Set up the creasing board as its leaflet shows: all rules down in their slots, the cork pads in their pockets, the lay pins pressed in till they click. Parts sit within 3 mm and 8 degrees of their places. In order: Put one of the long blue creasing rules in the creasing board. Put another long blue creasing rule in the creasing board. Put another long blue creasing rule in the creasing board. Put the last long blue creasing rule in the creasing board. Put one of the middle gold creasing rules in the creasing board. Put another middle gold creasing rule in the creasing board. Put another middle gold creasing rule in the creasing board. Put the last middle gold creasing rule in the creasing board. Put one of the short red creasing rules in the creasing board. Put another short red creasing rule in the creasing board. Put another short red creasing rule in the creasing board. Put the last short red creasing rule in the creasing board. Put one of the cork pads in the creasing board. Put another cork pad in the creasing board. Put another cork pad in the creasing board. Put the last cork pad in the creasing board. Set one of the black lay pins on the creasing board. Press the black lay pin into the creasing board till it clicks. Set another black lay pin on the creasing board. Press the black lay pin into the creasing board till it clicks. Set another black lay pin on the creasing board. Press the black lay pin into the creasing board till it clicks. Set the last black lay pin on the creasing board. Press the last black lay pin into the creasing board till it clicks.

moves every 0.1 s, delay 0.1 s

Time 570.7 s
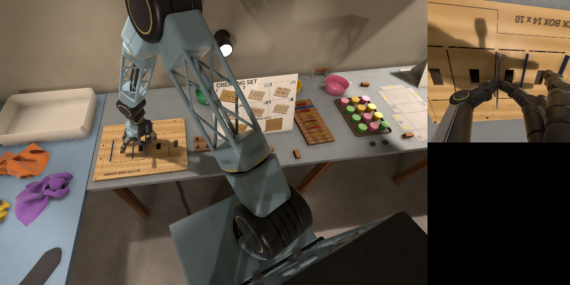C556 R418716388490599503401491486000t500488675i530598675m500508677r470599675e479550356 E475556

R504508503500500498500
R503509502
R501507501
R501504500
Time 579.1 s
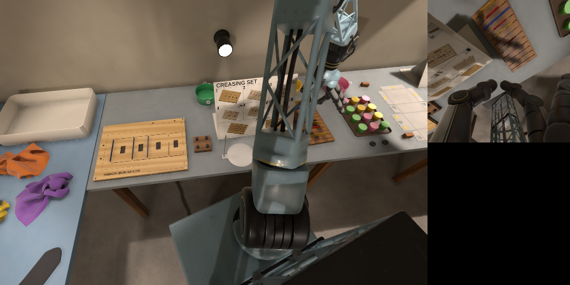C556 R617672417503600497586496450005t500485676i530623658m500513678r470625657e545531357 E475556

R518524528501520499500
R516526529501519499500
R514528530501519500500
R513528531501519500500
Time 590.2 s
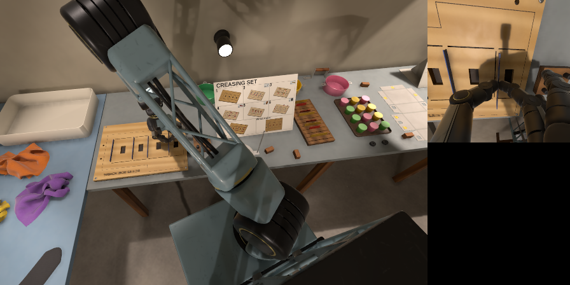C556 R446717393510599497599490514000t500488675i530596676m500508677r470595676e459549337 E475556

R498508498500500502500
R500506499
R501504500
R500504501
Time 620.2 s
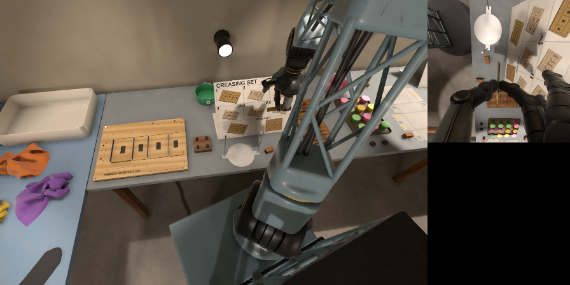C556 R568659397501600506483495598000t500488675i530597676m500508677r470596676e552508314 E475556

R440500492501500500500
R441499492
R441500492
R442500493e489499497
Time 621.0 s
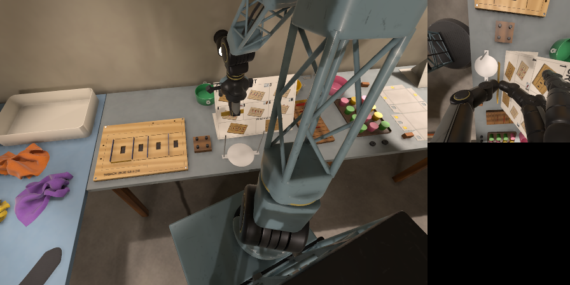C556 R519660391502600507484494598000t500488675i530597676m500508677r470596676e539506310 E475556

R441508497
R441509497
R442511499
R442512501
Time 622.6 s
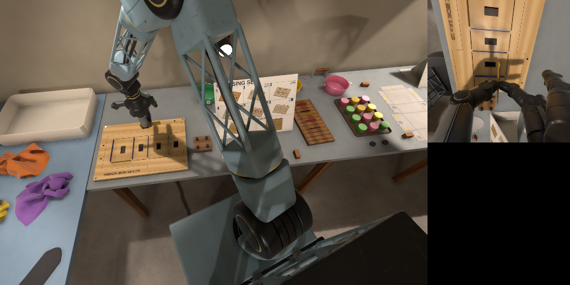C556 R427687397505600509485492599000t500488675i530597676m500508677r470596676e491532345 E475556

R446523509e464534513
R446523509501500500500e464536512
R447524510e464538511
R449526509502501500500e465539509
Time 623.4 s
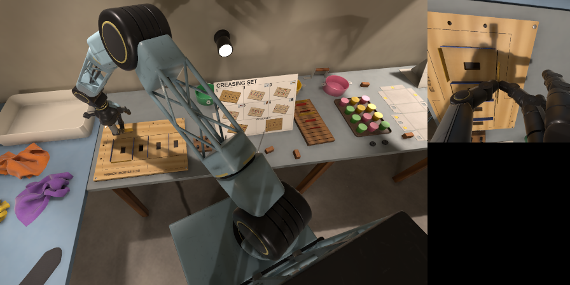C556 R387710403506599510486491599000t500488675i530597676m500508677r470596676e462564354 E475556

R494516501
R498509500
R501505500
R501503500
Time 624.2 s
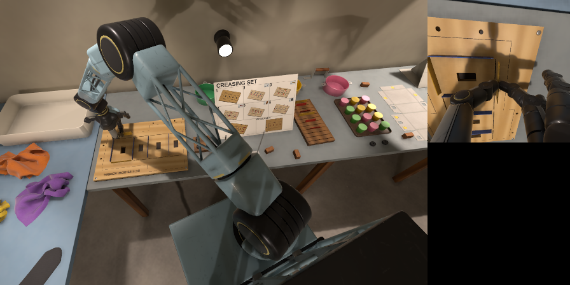C556 R384717404505599511486490599000t500488675i530597676m500508677r470596676e457571355 E475556

hold
R502504497501499501500
R503508495502499501500
R502509495
R500506498501500500500
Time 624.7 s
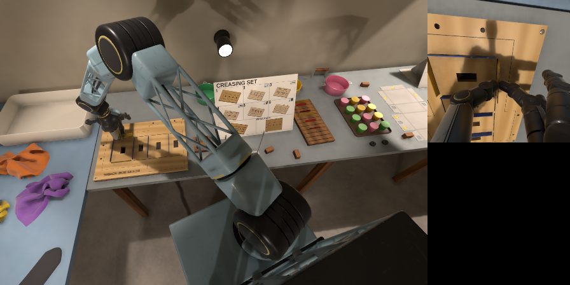C556 R385719403504599512485489598000t500488675i530597676m500508677r470596676e457571355 E475556

R500505500
R500504500
R499504499
R498503499
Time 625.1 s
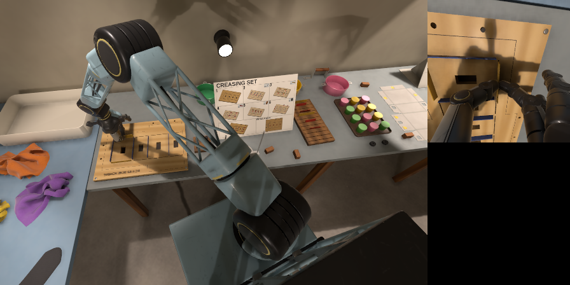C556 R385721402504599513485488598000t500488675i530597676m500508677r470596676e456572354 E475556

R499503499500500502500
R501503500500500503500
hold
hold
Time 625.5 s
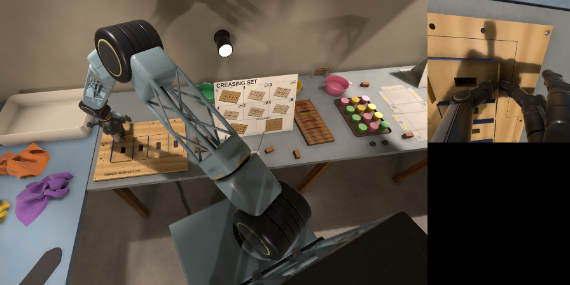C556 R385723402502599513485488598000t500489675i530597676m500508677r470596676e456572355 E475556

Rt500511495m500485493r500499501
R500500500
hold
hold
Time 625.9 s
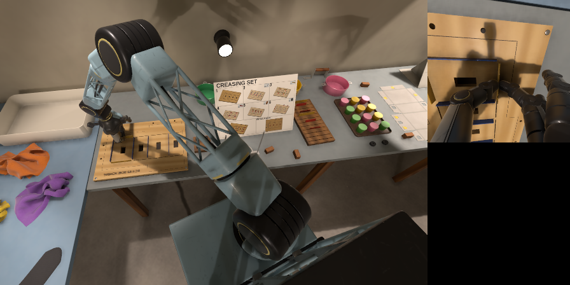C556 R385723402502599513485488598000t500489675i530597676m500508677r470595676e456572355 E475556

Rt500506498m500492497
Rt500499500m500499500
Rm500501500
Rt500499500
Rt500499500m500501500
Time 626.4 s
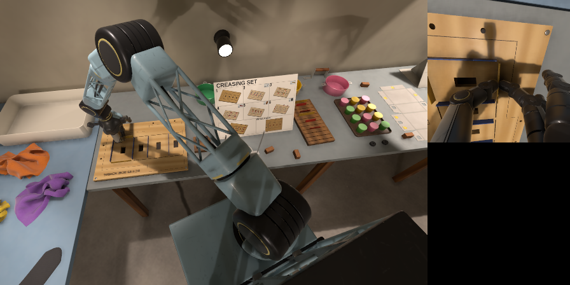C556 R385723402502599513485488598000t500487676i530597676m500510678r470595677e456572355 E475556

Rt500499500
Rt500494500i500502499m500505499r500502499
Rt500492500i500514492m500507499r500516491
Rt500491500i500520487m500506500r500521488
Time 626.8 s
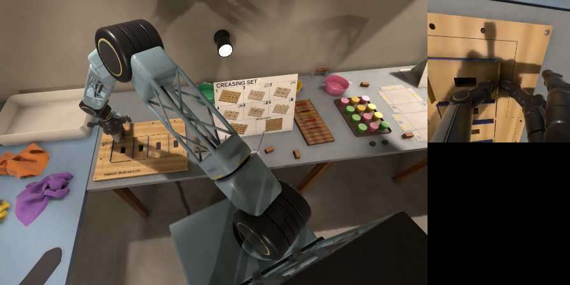C556 R385723402502599513485488598001t500486675i530597676m500511678r470595677e456572355 E475556

Rt500492501i500520487r500520487
R501497500i500514490r500515489
R501492500i500509492r500510492
R502484500t500502500i500505495m500497500r500508493
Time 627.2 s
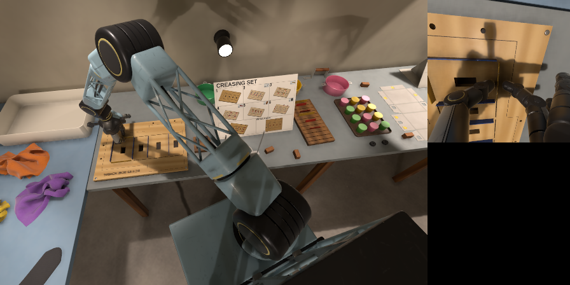C556 R385722402502599513485488598015t500478676i530619662m500517678r470617663e456572355 E475556

R506476499t500505500i500503497
R515469498m500497500
R525462497500500501500t500505500
R535460495t500502499m500496499r500500501
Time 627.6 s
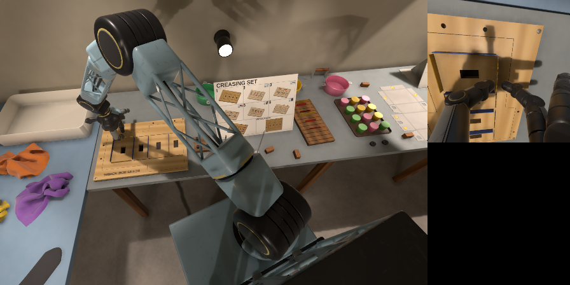C556 R387713402502599513485487598010t500481676i530620661m500515678r470624657e460564353 E475556

R542462493499500501500t500506497i500501499m500490496r500497503e538459495
R546468492t500501500i500504496m500499500r500500501
R550473492t500503499i500503497m500496498r500498502
R552476491499499500500t500505499i500499500m500494498r500493506
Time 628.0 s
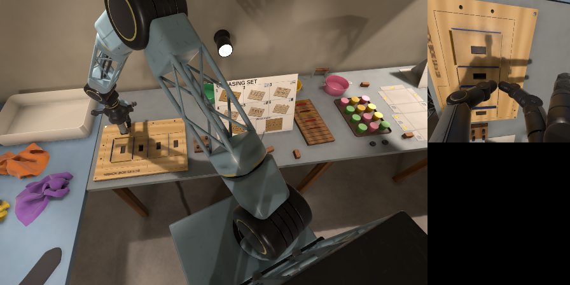C556 R403698399500599513486487598000t500485674i530619662m500508676r470623658e474547350 E475556

R553477491498499500500t500498501i500505495m500504501r500501499
R553477493t500498501i500505496
R554477494498500500500i500506495m500506502
R554477493499500501500t500499501i500505496
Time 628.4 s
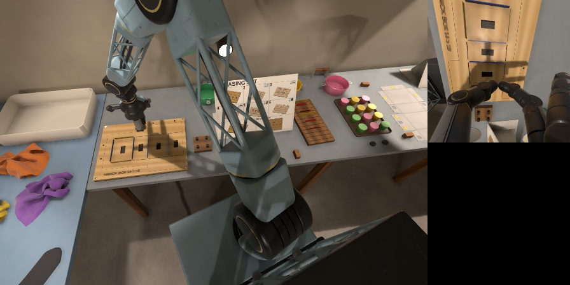C556 R424688396499599512485488598002t500485675i530618663m500510677r470622659e490533344 E475556

R554477492i500505496m500501501
R553477492
R553478493498500500500e542478482
R554479494e542480482
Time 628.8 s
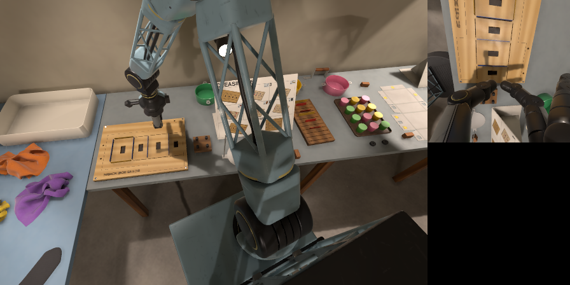C556 R446679393497599512485488598006t500484676i530622659m500513678r470625657e506521337 E475556

R555480495
R554481495499500501500
R554483496
R556484498498500501500
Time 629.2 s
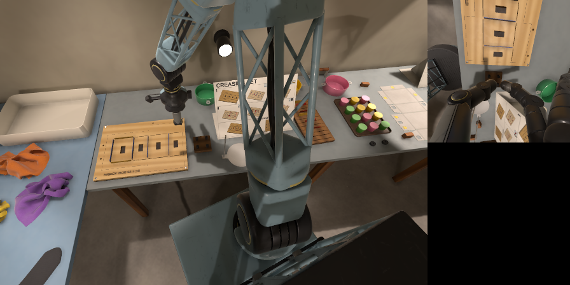C556 R468670390496599511485489598006t500484676i530623659m500513678r470625657e522513327 E475556

R556486498
R557487500
R557488500499499500500
R558490502499500501500
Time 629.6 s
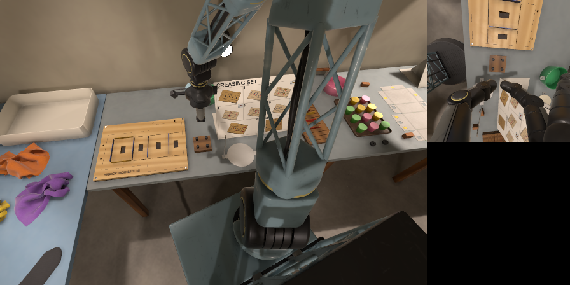C556 R491664390494599509485490598006t500484676i530623659m500513678r470625657e534508317 E475556

R558492503499500501500
R558493504
R558494504499500500500
R558496505499500500500
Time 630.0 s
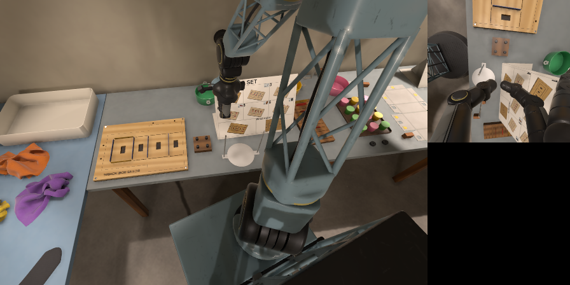C556 R515661391492599509484490598006t500484676i530623659m500513678r470625657e541506309 E475556

R558497506499500500500
R558499507499500501500e521502502
R557499508
R559500508499500500500
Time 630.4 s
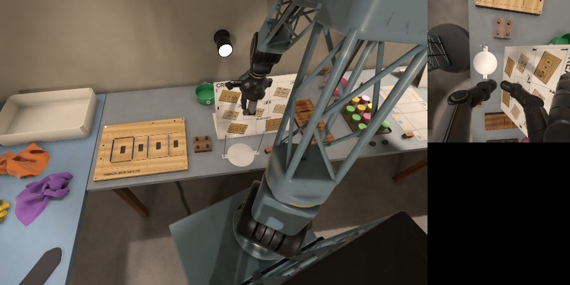C556 R538659393490599507484491598006t500484676i530623659m500513678r470625657e548506308 E475556

R559500507499500500500
R557500508499499500500
R558500508
R558500508499500501500
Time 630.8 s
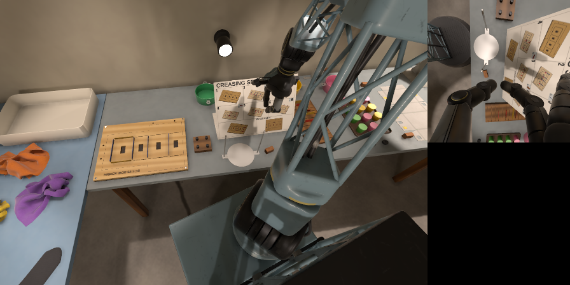C556 R562659396489599506483492598006t500484676i530623659m500513678r470625657e557508311 E475556

R558500508
R557500508e529510508
R557500508500500500500e530511508
R558501509500500501500
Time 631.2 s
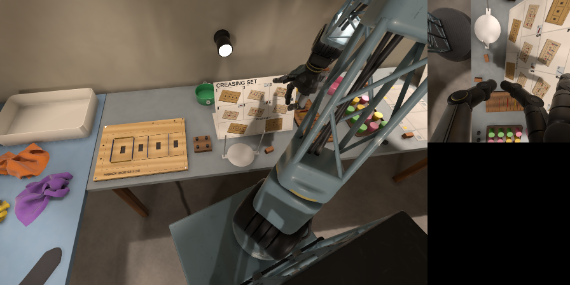C556 R586659400487599505483493598006t500484676i530623659m500513678r470625657e568512315 E475556

R557502510
R556505511499500500500
R555507512499500500500
R554511516
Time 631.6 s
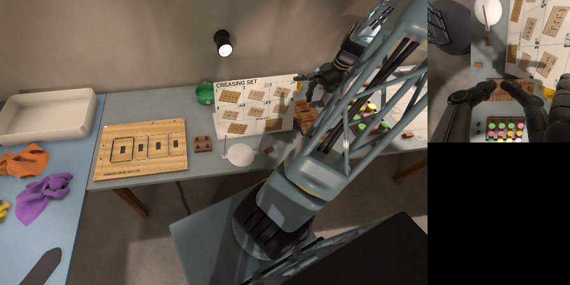C556 R609660404486599504483493598006t500484676i530623659m500513678r470625657e580518320 E475556

R553515519500500501500
R548521523
R541528527500499500500
R530535531500499500500
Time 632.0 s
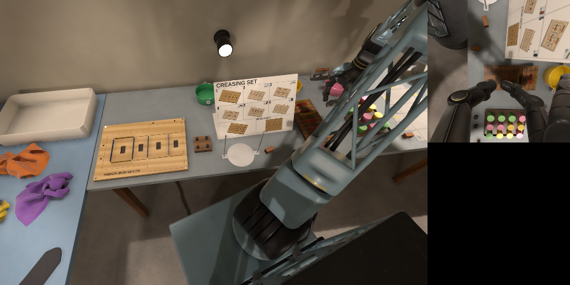C556 R631666411484599503483494598006t500484676i530623659m500513678r470625657e595528329 E475556

R518540534
R507543536500500500500
R499545536e515539532
R495546536
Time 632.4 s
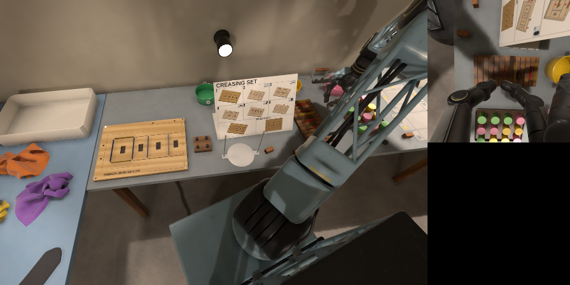C556 R640682424483598502482495598006t500484676i530623659m500513678r470625657e605545342 E475556

R494547535501500500500
R493546532
R493546528500500500500
R494540521
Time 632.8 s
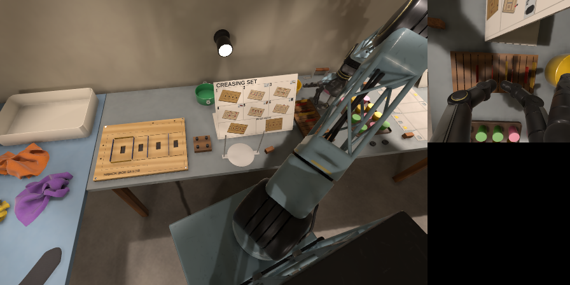C556 R638701438482598501482495598006t500484676i530623659m500513678r470625657e610562355 E475556

R496531515501500500500
R498521508
R499512503
R498506501
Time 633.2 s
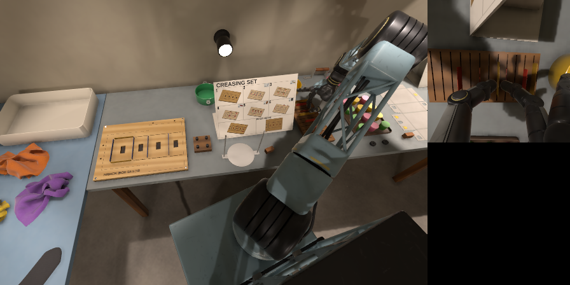C556 R637714445481598501482496598006t500484676i530623659m500513678r470625657e611573362 E475556

R499502500
R499501500
hold
R500500499
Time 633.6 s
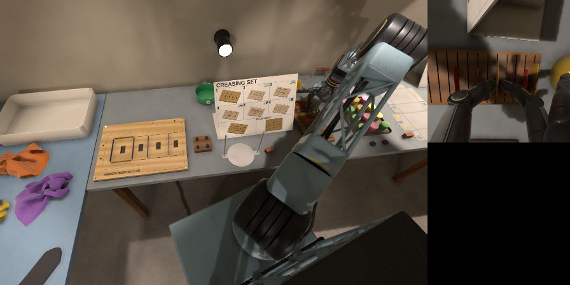C556 R637716445482598502482495598006t500484676i530623659m500513678r470625657e611574363 E475556

hold
hold
R500500500
R500501500
R500507500
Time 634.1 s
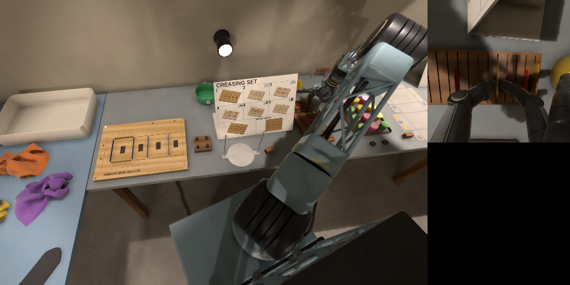C556 R637716445482598502482495598006t500484676i530623659m500513678r470625657e611574363 E475556

R500514500
R500517500
R500514500
R500508500
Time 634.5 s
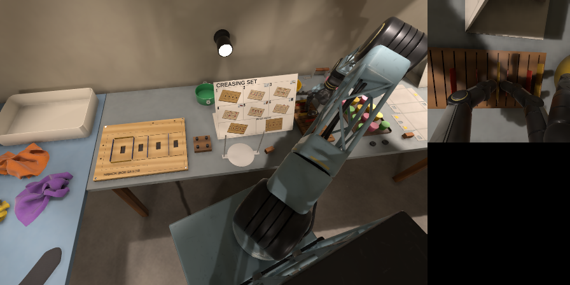C556 R637721445482598502482495598006t500484676i530623659m500513678r470625657e612577364 E475556

hold
R499502501t500502500m500500501
Rt500505500m500497501
Rm500497501
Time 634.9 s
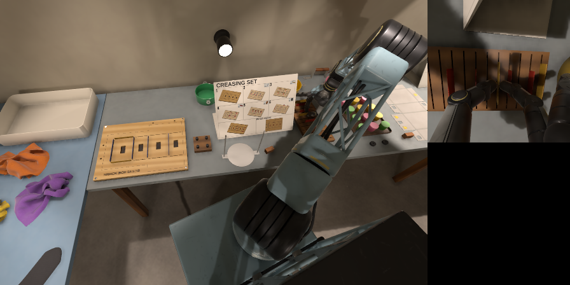C556 R637722445482598502482495598004t500484676i530623659m500511677r470625657e612578365 E475556

Rt500505500m500496500
Rt500501499
Rt500505497i500499500m500490495r500496504
Rt500509495i500496504m500484492r500493506
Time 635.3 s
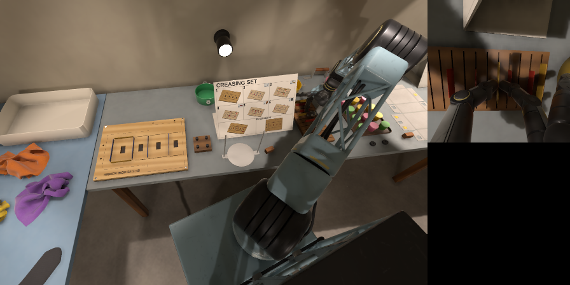C556 R637722445482598502482495598000t500487676i530623659m500510679r470625657e612578365 E475556

R499501500t500511495i500492506m500483491r500493506
R499500500i500492506r500492506
R499495500i500492506r500492506
R499488500t500507498i500492505m500490496r500492506
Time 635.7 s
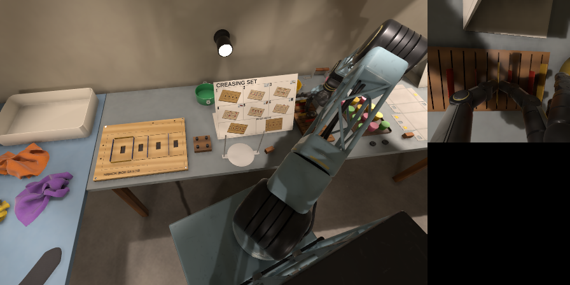C556 R637722445482598502482495598000t500488675i530615665m500508677r470618663e612578364 E475556

R501481500t500504499i500492505m500494498r500492505
R501479499i500495503r500492505
R501486500i500495503m500493497r500493504
Ri500496502r500493504
